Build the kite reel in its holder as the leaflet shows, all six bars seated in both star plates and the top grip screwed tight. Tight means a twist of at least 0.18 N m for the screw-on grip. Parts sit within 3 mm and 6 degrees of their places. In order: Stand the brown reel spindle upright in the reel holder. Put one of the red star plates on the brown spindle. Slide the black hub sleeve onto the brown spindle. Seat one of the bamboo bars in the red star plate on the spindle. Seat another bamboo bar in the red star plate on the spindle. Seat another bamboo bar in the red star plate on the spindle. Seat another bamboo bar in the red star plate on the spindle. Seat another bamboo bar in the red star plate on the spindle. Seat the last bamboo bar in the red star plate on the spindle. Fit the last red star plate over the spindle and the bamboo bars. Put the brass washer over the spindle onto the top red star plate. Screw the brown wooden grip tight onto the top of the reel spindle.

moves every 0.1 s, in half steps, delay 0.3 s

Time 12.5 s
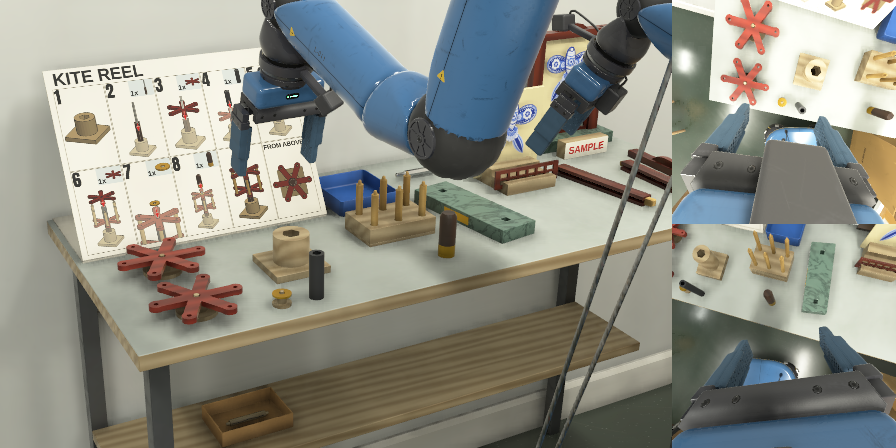C523 R579614598461587532559497581094e646578515 L481615571487597523586500550094e531577493

hold
B500499503
B501497511
B502494521
B504490532
B505487542
B506485550
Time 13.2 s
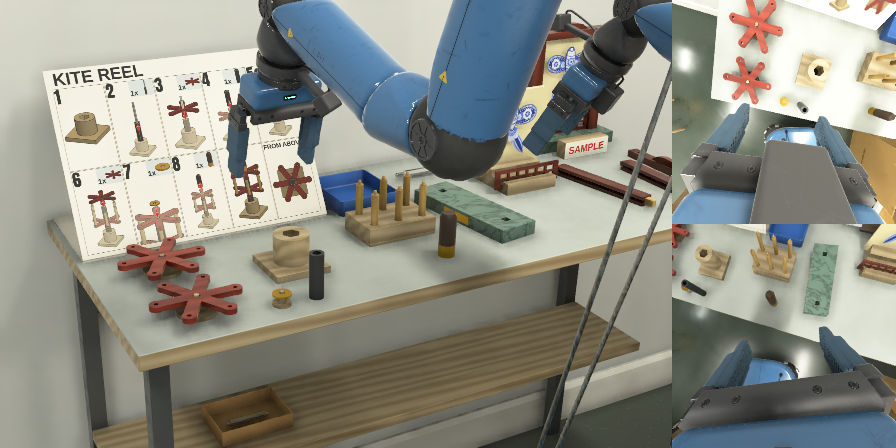C523 R577614598460587531557497582094e646578516 L479615569487597522585500552094e532577492

B506483558
B507481565
B508479571
B509478574
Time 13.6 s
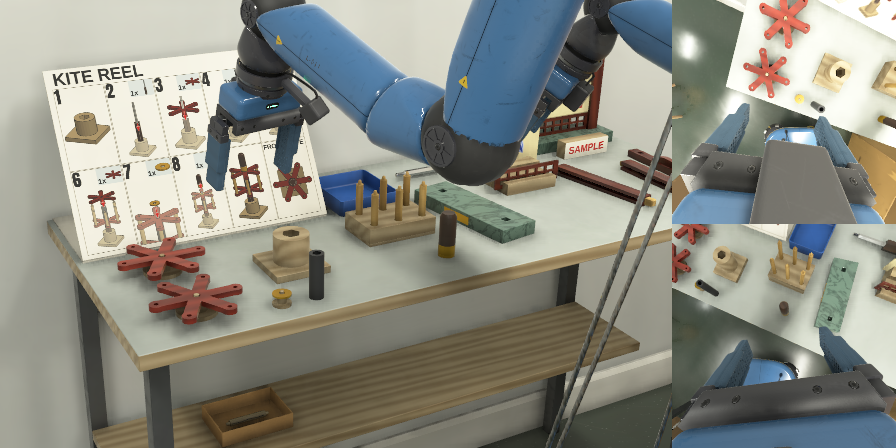C523 R565614599457587525545497589094e645578526 L472615557484597520577500564094e534577489

B509477577
B509477578
B509478577
B509478575
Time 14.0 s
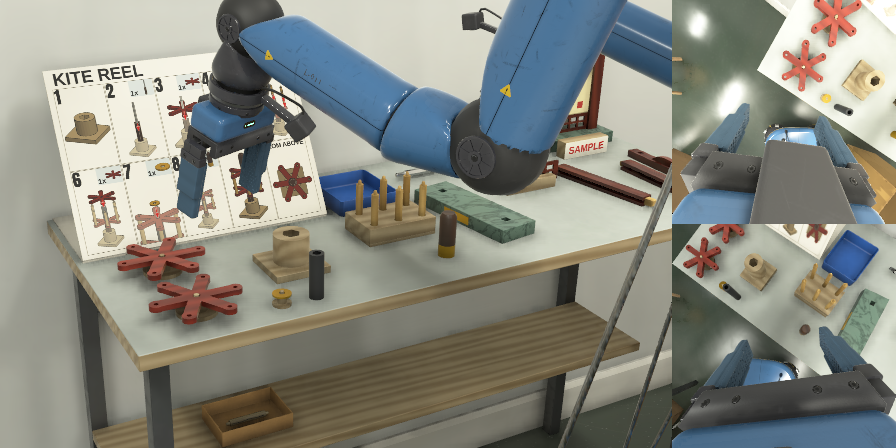C523 R546614597452587515525497597094e640578543 L465615535480597516561500579094e540577483

B508479571
B507481565
B507483559
B506485552
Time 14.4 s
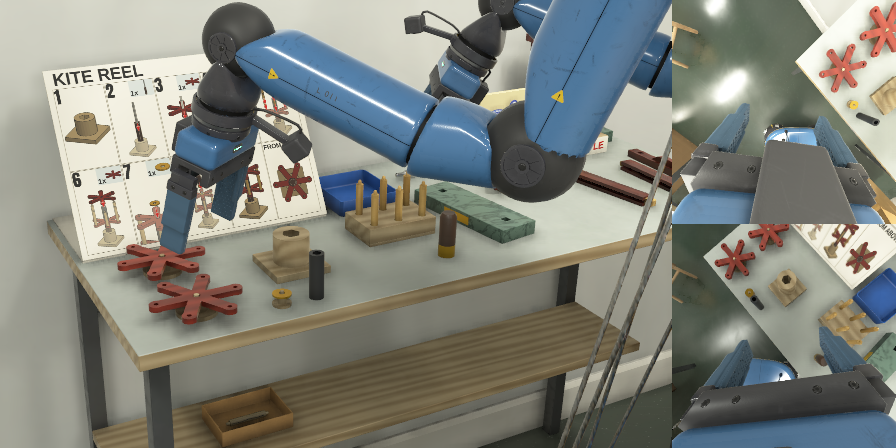C523 R526614590450587503501497600094e631578560 L462615512476597511541500591094e548577478

B505487543
B503490533
B502493523
B501497512
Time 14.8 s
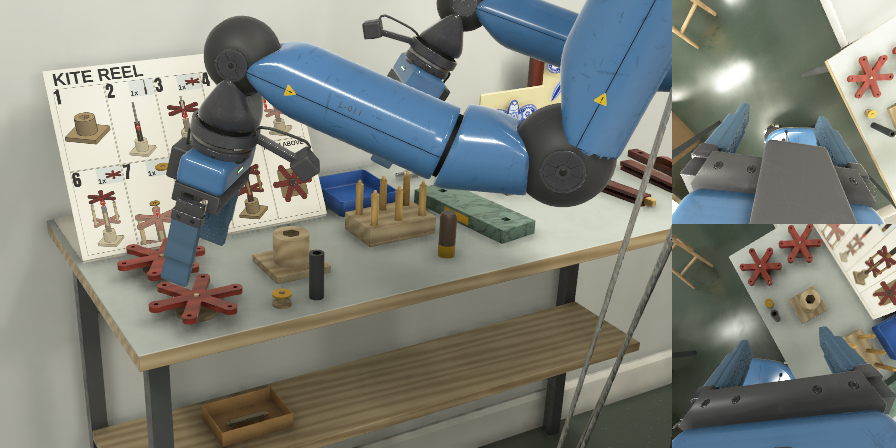C523 R513614583450587495484497599094e621578572 L464615494475597507525500597094e554577475

hold
hold
hold
hold
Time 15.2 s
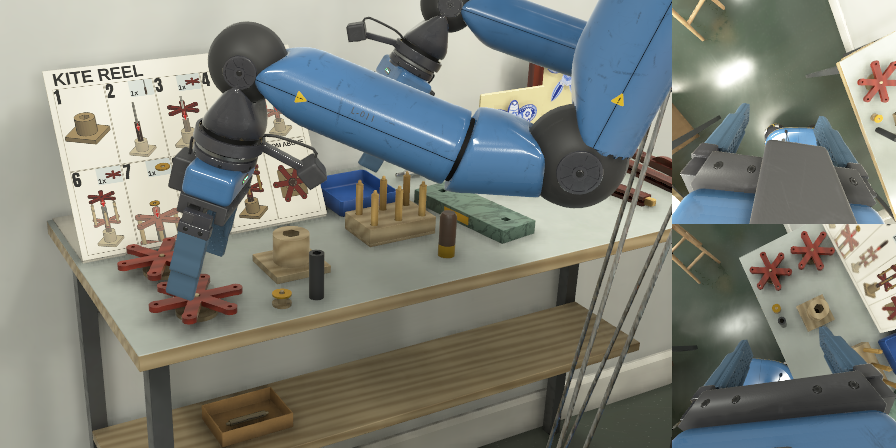C523 R509614580451587492478497598094e616578576 L465615488474597505519500598094e557577475

hold
R500504500 L500502500
R500514500e500514500 L500514500e500514500
R500528500e500530500 L500528500e500530500
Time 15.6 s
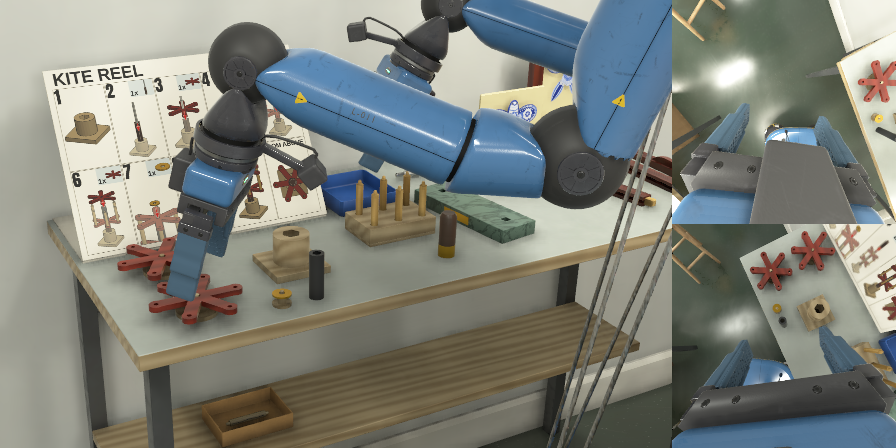C523 R509614579451587492478497598094e616578575 L465615488474597505519500598094e557577475

R500540500e500540500 L500540500e500540500
R500548500e502540501 L500550500e503542499
R500550500e503540499 L500550500e503542499
R500542500e500540500 L502542501e500540500
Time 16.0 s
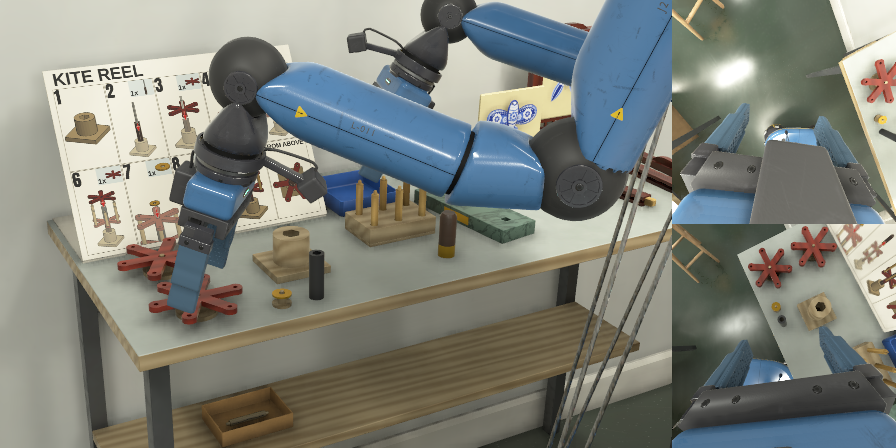C523 R509619579451587492478497598094e616581576 L465620488474597505519500598094e557580475

R500536500e500540500 L500536500e500540500
R500538500e500540500 L500540500e500540500
R500538500e500540500 L500538500e500540500
R500540500e500540500 L500538500e500540500
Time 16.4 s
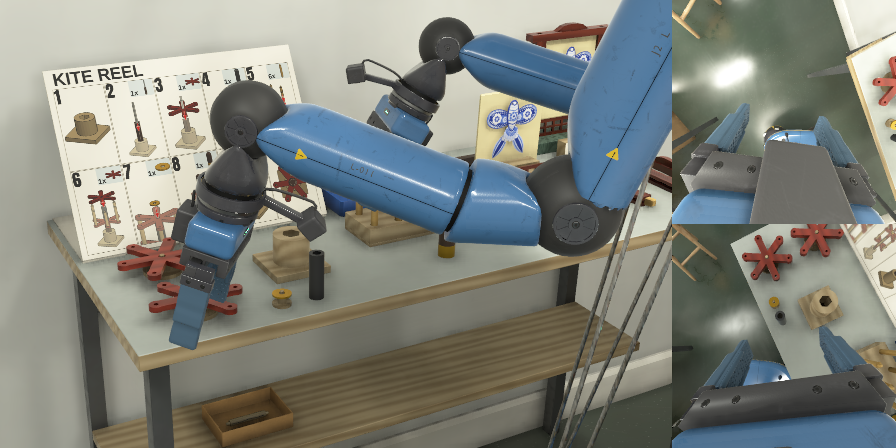C523 R509629579451587492478497598094e617590575 L465630488475597505519500598094e557589475

R500538500e500540500 L500538500e500540500
R502536501e500540500 L500536500e500540500
R500528500e498540499 L500528500e497540501
R500514500e497526501 L500514500e497526501
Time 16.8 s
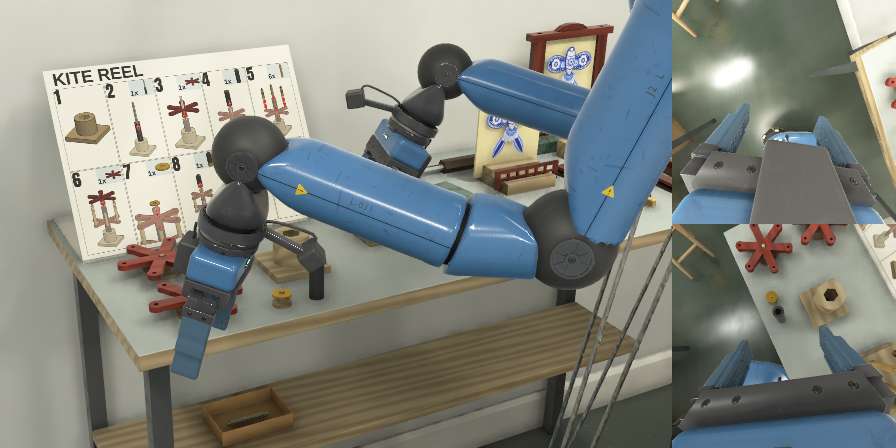C523 R509638579451587492478497598094e617599575 L465639488474597505519500598094e557598475

hold
hold
hold
hold
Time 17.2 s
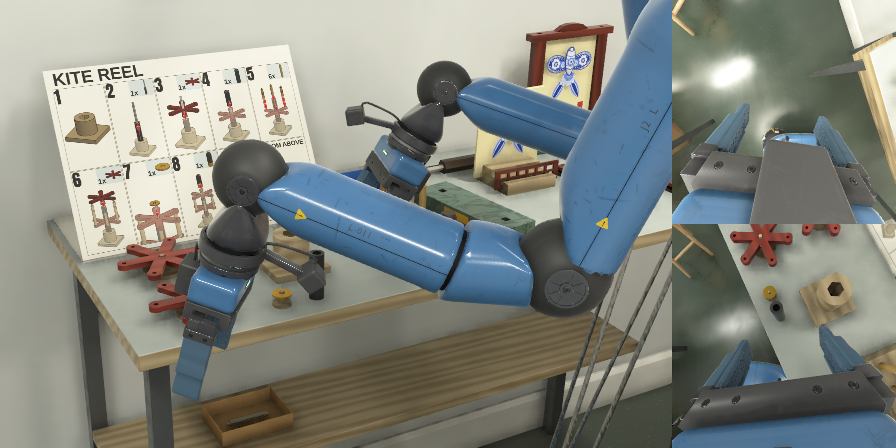C523 R509643579451587492478497598094e616607576 L465644488474597505519500598094e557606475

R502498510503500499500 L501490498
R502496523504500495460 L501476498
R502490546510500494460 L500458500
R504486569513500491460 L502448501
R506484588517500488460 L500454500
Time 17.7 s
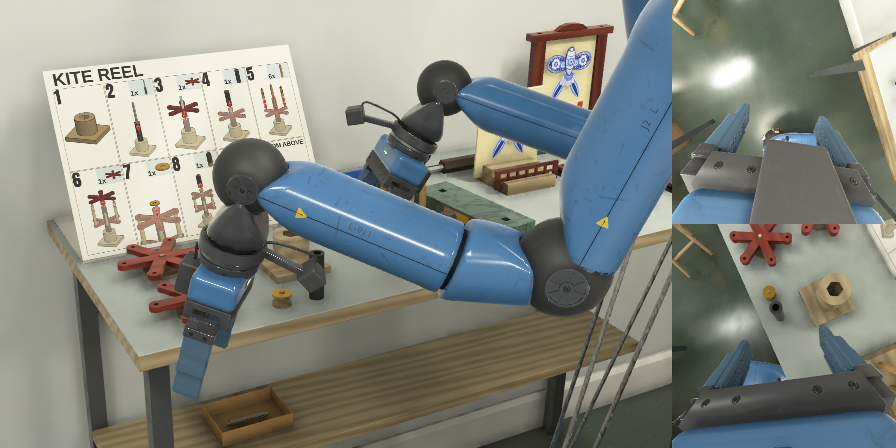C523 R509643580451587492478496598094e616607575 L465643488474597505519500598094e557606475

R506482601520500487462 L499470502
R506480605522500486500 L500486500
R508480606523500485500 L500496500
R513482606522500482500
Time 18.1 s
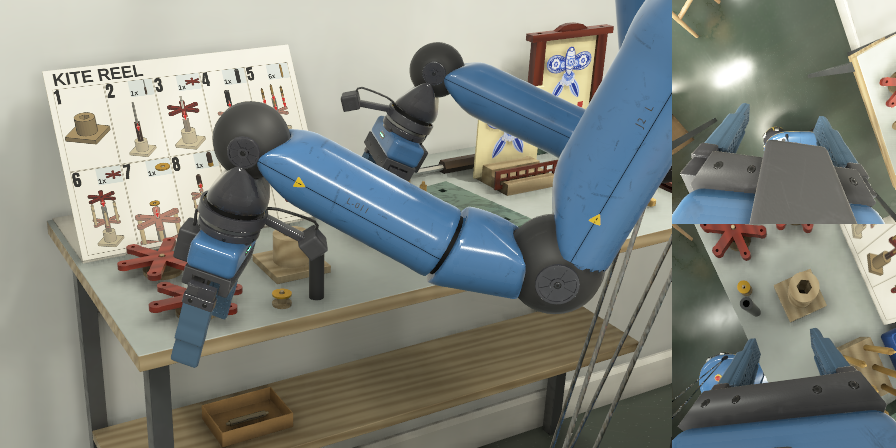C523 R510640594457590500478489597064e610608573 L465633488474596505519500598094e554605475

R517486606520500481500
R520488605519498478500
R524490605519498476500
R526494606517500475500
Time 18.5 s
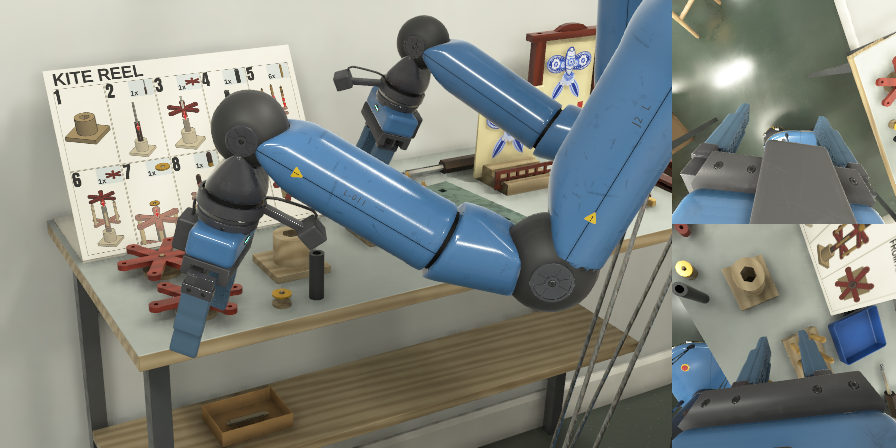C523 R512636618467593515475476594041e598610575 L465631488474597505519500598094e553605475

R529498605515500474500
R534500603513500473500
R538502601512498470500
R540504600510498469500
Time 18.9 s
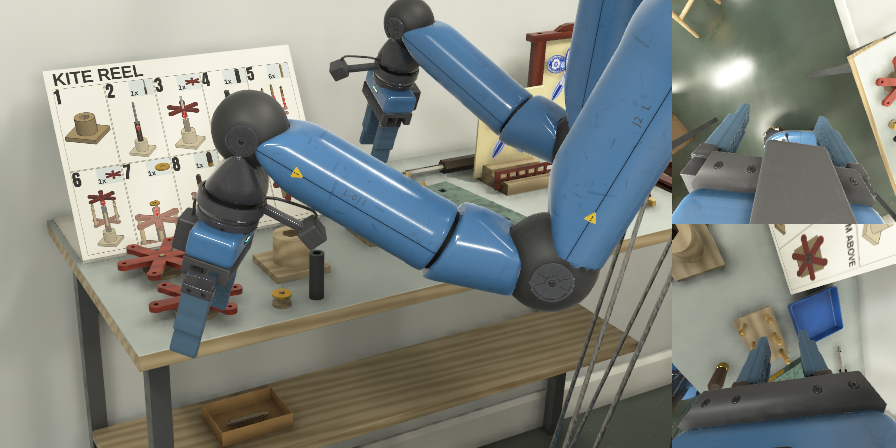C523 R518634641483595527469469590041e586610582 L465631488474597505519500598094e553605475

R543506599509500469500
R547510596507500468500
R548514593502500468500
R555518589501500467500
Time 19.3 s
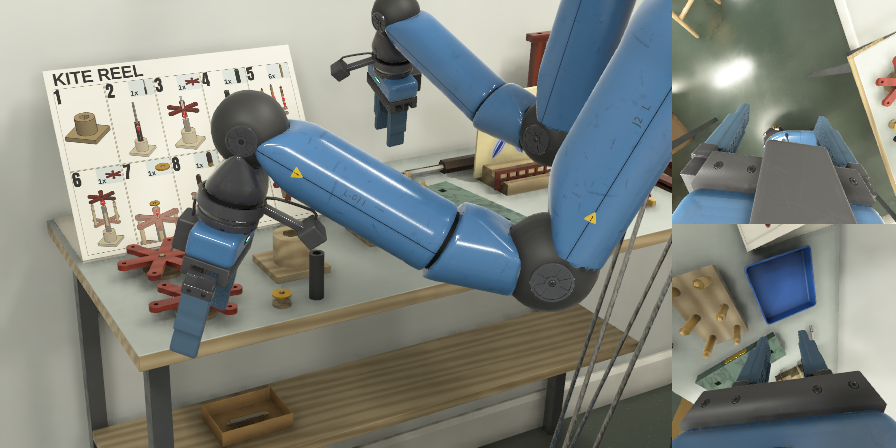C523 R526634663503594534462469587041e577609591 L465631488474597505519500598094e553605475

R558522586499500466500
R561528581496500467500
R562530575493500468500
R558528564494500471500
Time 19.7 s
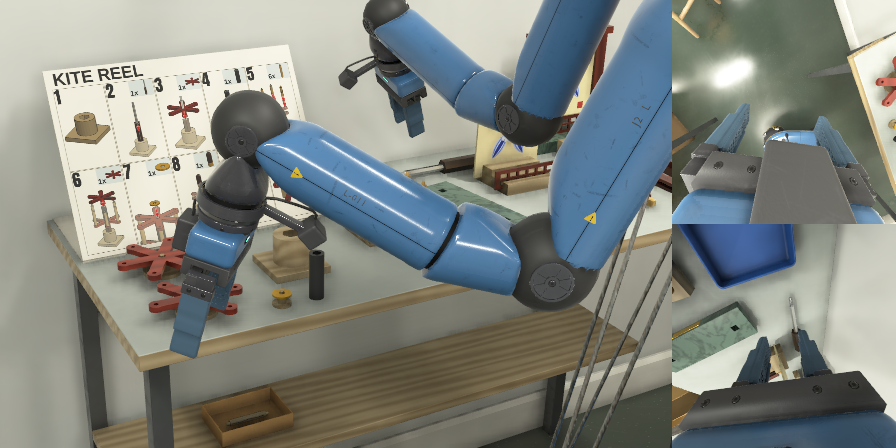C523 R537637684526590536455478587041e571605603 L465631488474597505519500598094e553605475

R548524552494500475500
R533518536495500482500
R520510523498500490500
R511508510500500496500
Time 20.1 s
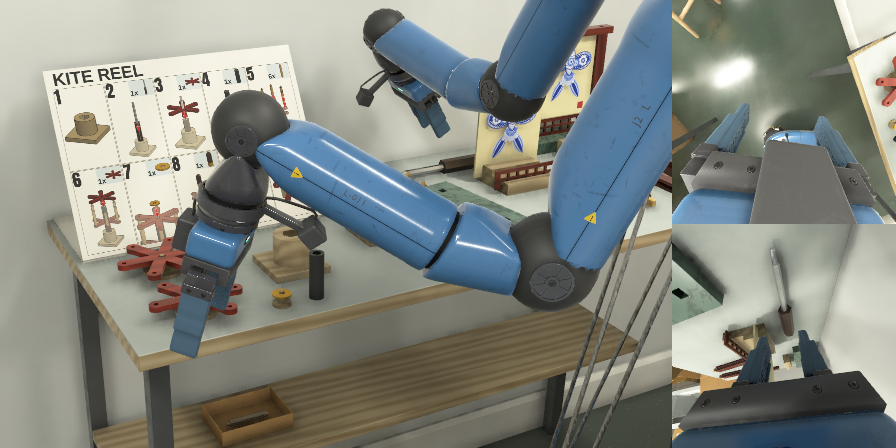C523 R550644700547583531452494588041e567599615 L465631488474597505519500598094e553605475

R503508504
R500508500
R500504500
hold
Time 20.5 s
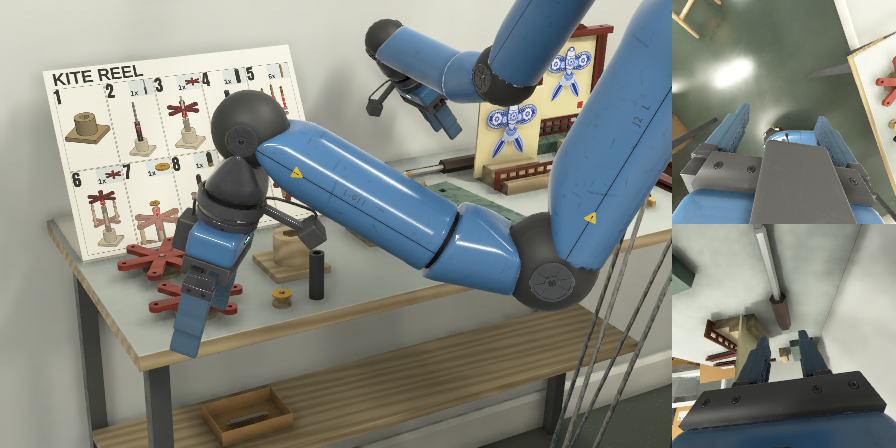C523 R556647706554579529453500588041e565596620 L465631488474597505519500598094e553605475

hold
hold
R502510501
R505522503
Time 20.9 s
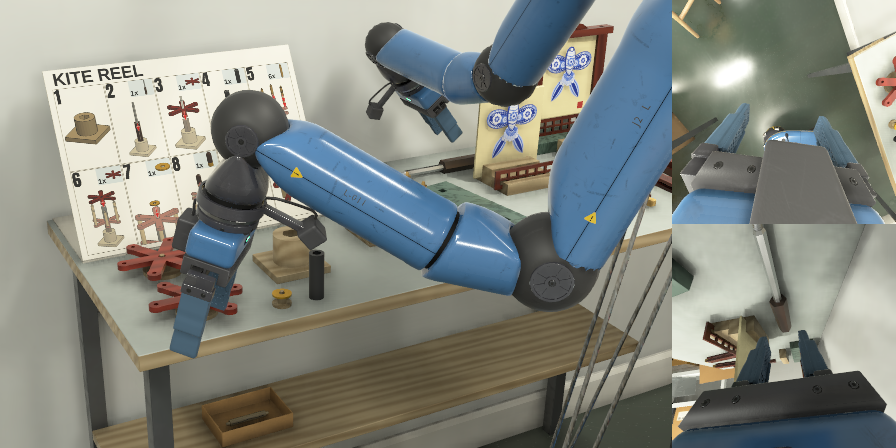C523 R556648706554579529452500588041e565596621 L465631488474597505519500598094e553605475

R507538504
R509552504
R511552505
R509542504
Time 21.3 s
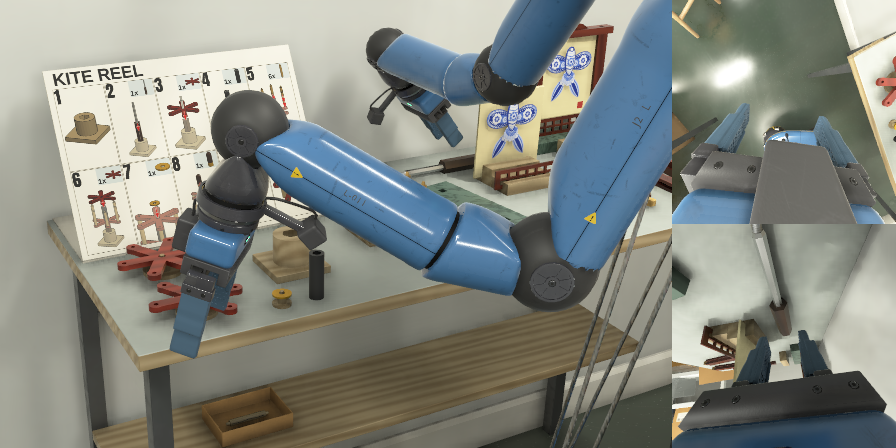C523 R556651706554579529452500588041e565596621 L465631488474597505519500598094e553605475

R505530503
R505522503
R504512502
hold
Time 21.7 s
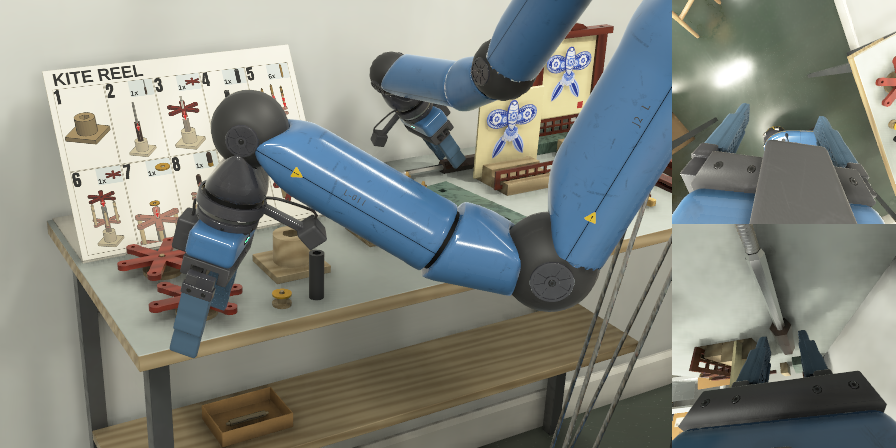C523 R558662707554579529452500588041e565595623 L465631488474597505519500598094e553605475

hold
R501500498500500500460
hold
hold
hold
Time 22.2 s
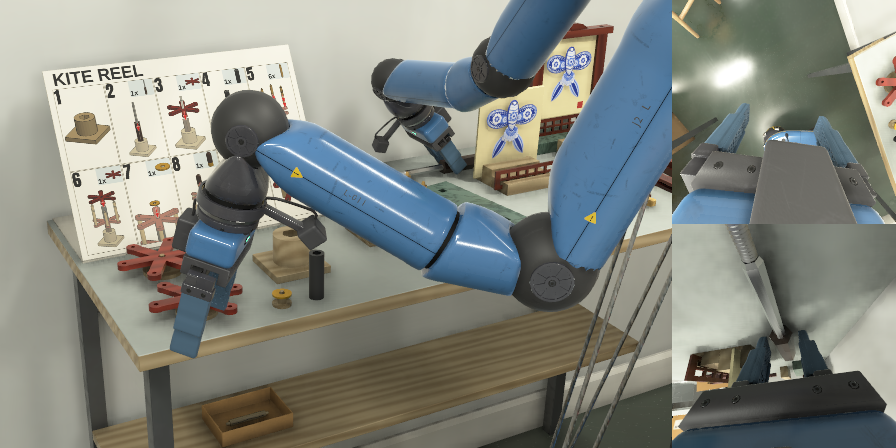C523 R559664707554579529452500588041e565594624 L465631488474597505519500598094e553605475

hold
hold
hold
hold
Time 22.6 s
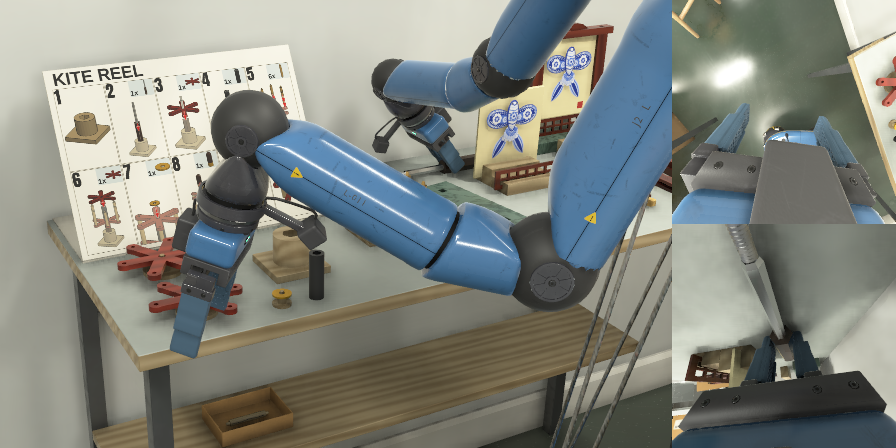C523 R559664707554579529452500588027e565594624 L465631488474597505519500598094e553605475

R500490500
R500476500
R498458499
R495444493500498500500
R480444477499488497500
R466454459499478493500
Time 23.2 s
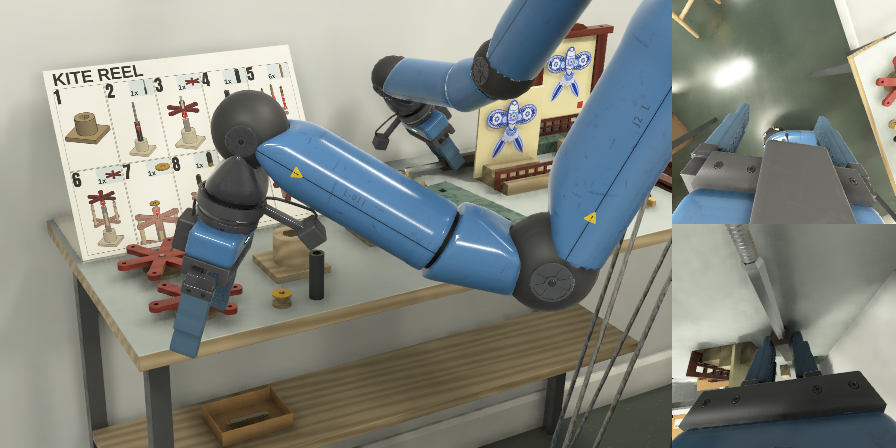C523 R559662707554579529452500588027e565595623 L465631488474597505519500598094e553605475

R455462447500470491500
R449466440500466491500
R447468436498466490500
R446468438498466490500
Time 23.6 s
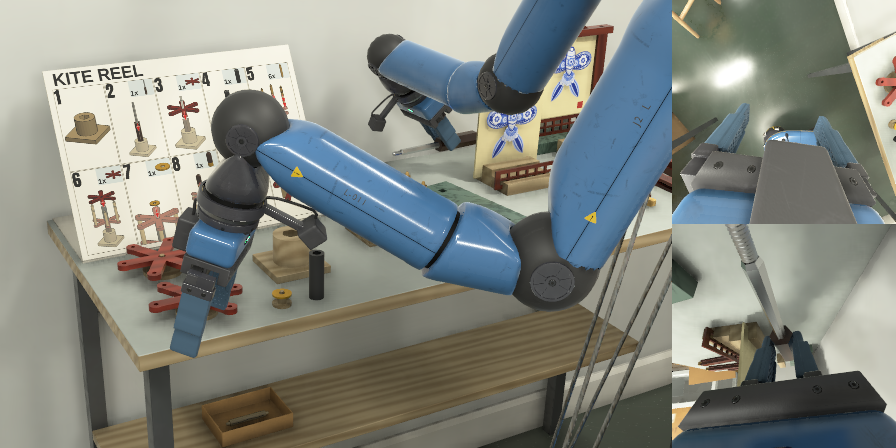C523 R554651703553578534444501583027e567599616 L465631488474597505519500598094e553605475

R446466438498464490500
R446468438497464492500
R445468435497466492500
R445468435498466490500
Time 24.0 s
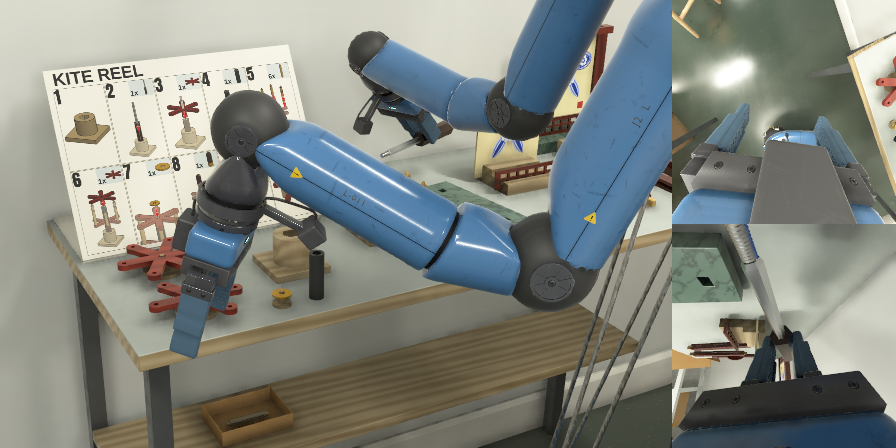C523 R543643689547575547425506566027e569604603 L465631488474597505519500598094e553605475

R444468437498464490500
R444468437499464493500
R444468437499466493500
R446468438498466490500
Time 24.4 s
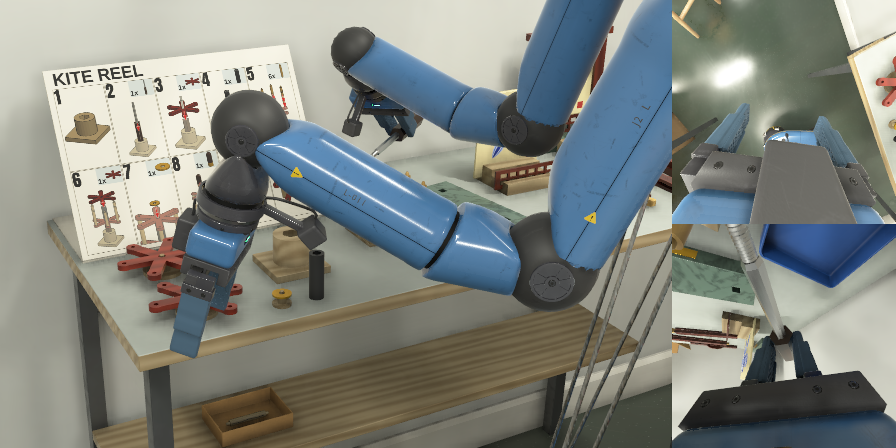C523 R530636675538573557411513543027e571607594 L465631488474597505519500598094e553605475

R448472441497468492500
R456476449498472495500
R468482465500480496500
R481490480500488496500
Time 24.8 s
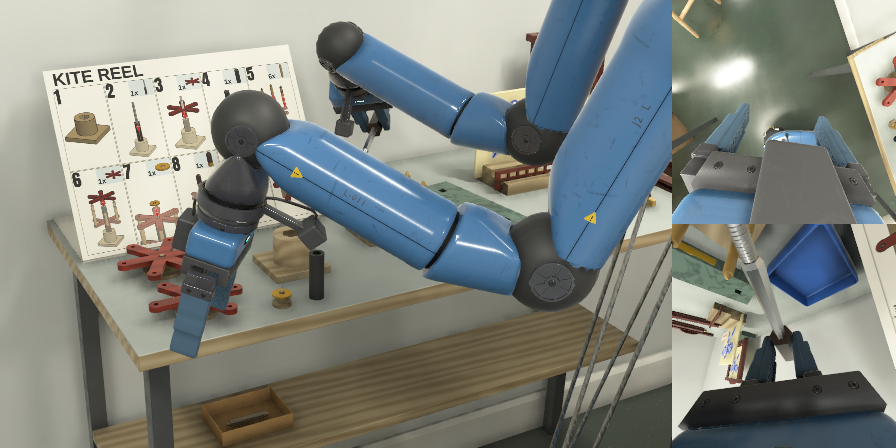C523 R518629661526571565403519517027e572608588 L465631488474597505519500598094e553605475

R493496492497490492500
R498498499495486487500
R500498500494472475500
R500498500492460463500
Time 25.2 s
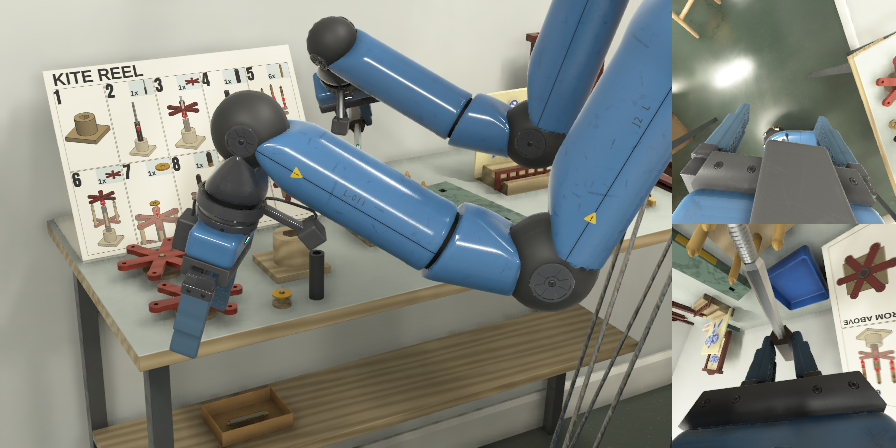C523 R510625652518571568403523501027e571608586 L465631488474597505519500598094e553605475

R500498500489448450500
R500500500484440441500
R502500501483436438500
R502498501484434437500
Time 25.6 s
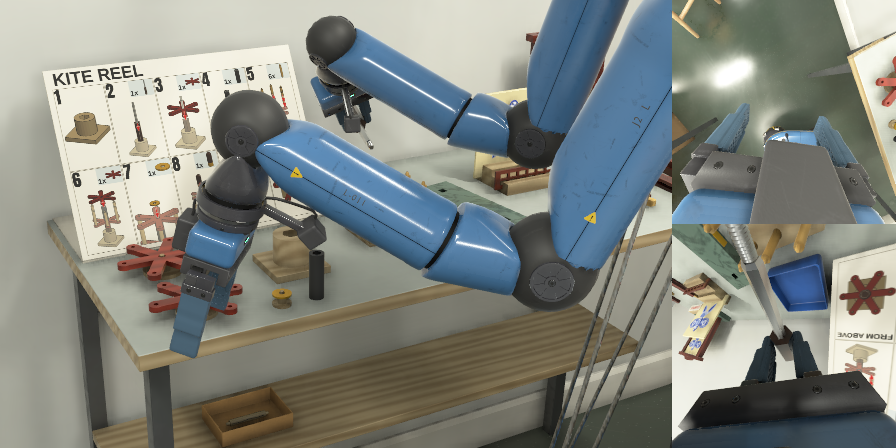C523 R510625652517571568411541480027e571608586 L465631488474597505519500598094e553605475

R500498500484434437500
R501498498484434437500
R501500498484432437500
R500500500484432437500
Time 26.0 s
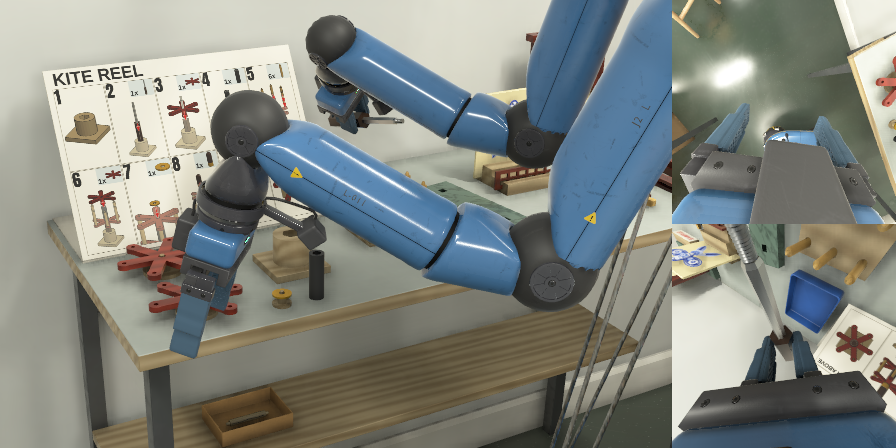C523 R510625652518571568457568440027e571608586 L465631488474597505519500598094e553605475

R500498500486434438500
R500498500485436439500
R500498500486444446500
R500498500489454454500
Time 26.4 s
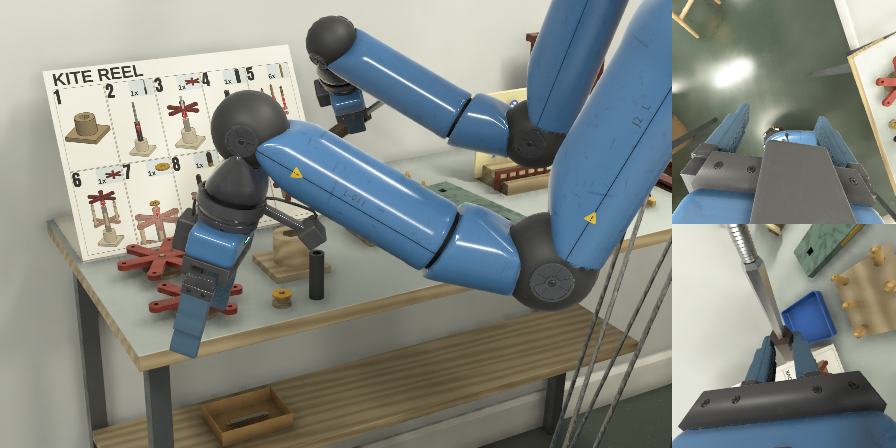C523 R510625652517571568526563427027e571608586 L465631488474597505519500598094e553605475

R500500500493468470500
R501500498495480482500
R499500493498486490500
R493500483503488495500
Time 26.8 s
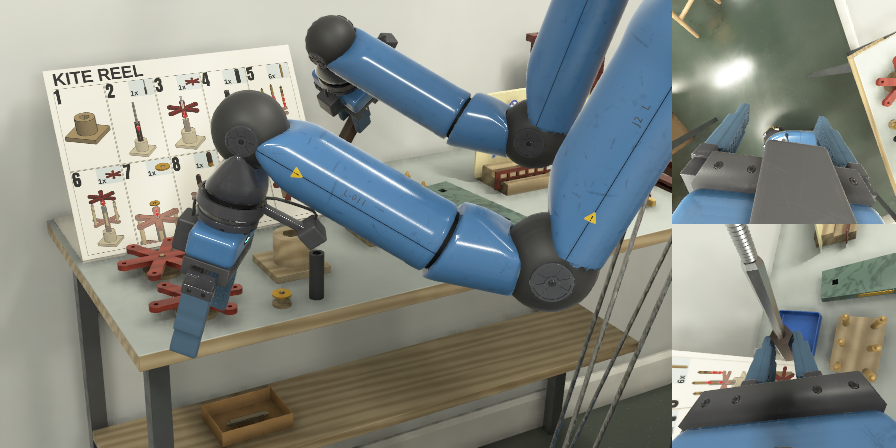C523 R510625652518571568575534444027e571608586 L465631488474597505519500598094e553605475

R484502468504482495500
R479506452504474493500
R473508442504468491500
R470508439507466490500
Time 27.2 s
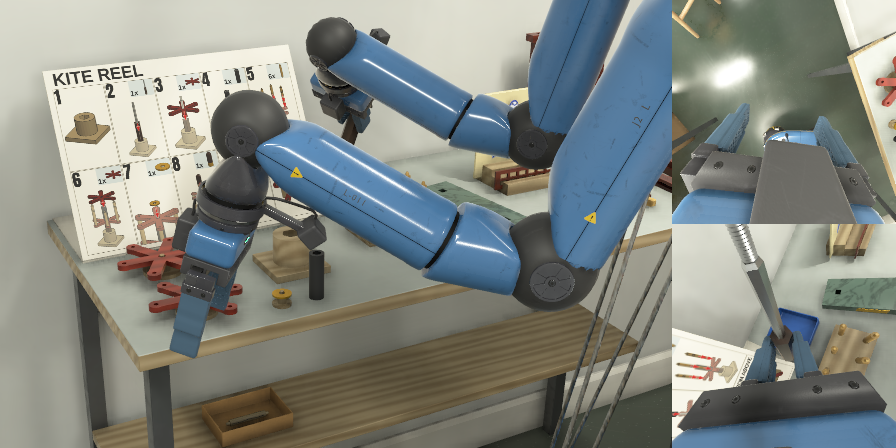C523 R509625650516571569585526454027e572608585 L465631488474597505519500598094e553605475

R471508437507464490500
R473510440504466491500
R482506464503480495500
R495500488
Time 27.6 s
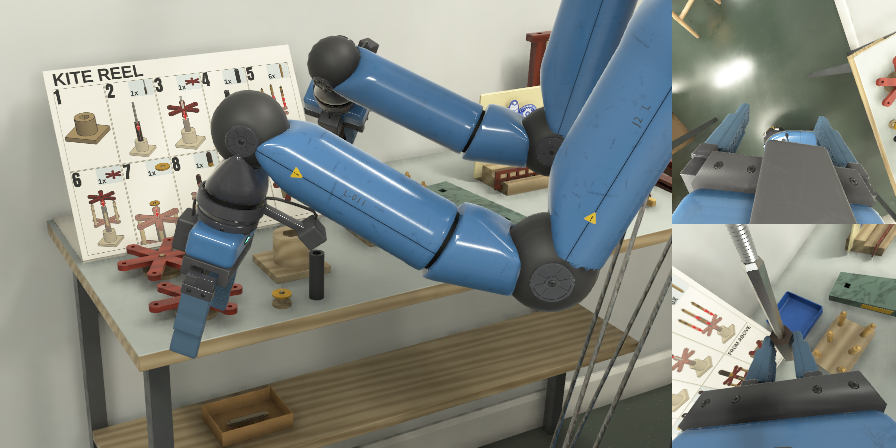C523 R503627638504567574595521476027e577609581 L465631488474597505519500598094e553605475

hold
hold
R486504473502484496500
R474508445506468492500
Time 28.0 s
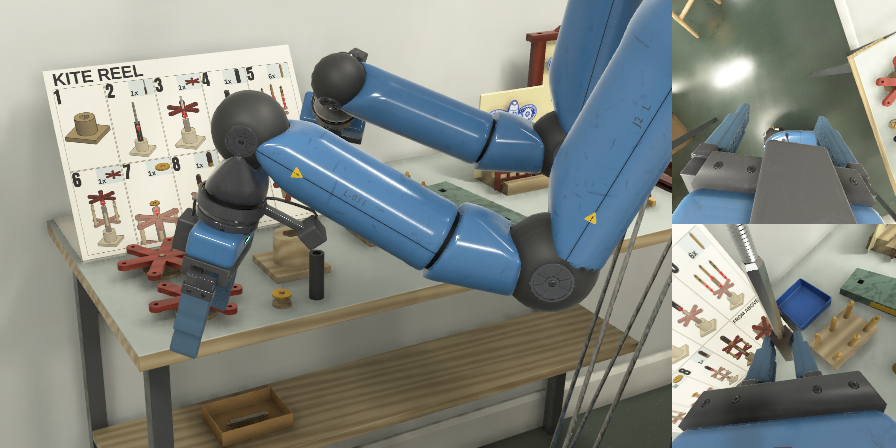C523 R500628630495565576598517492027e579610579 L465631488474597505519500598094e553605475

R471508432507464490500
R471508432505464489500
R470510434504464491500
R469510436504466491500
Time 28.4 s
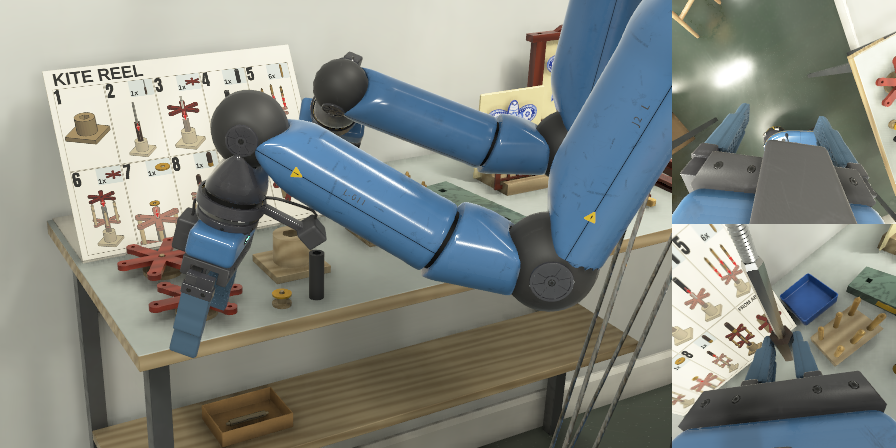C523 R496629624488564576599514504027e581610579 L465631488474597505519500598094e553605475

R472510439504468491500
R475508446504470491500
R484506461503478495500
R489502477504488497500
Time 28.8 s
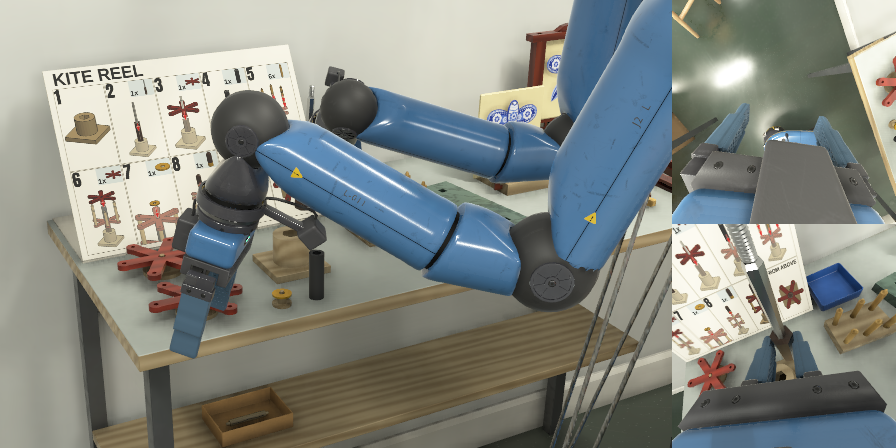C523 R490631609473562574595506530027e583610577 L465631488474597505519500598094e553605475

R496504489501494498500
R499506497
R500506500
R500504500
